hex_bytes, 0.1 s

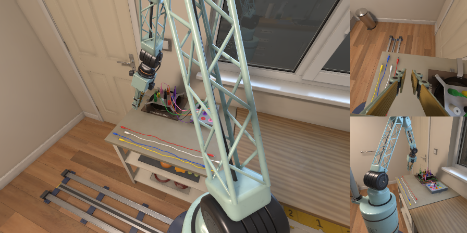R -244 598 706, -39 92 3, 34 11 94, 20. Base. Camera 1560, 0 71 71, 100 0 0

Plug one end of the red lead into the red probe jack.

7D57AA8497E485B7DCE24800800800
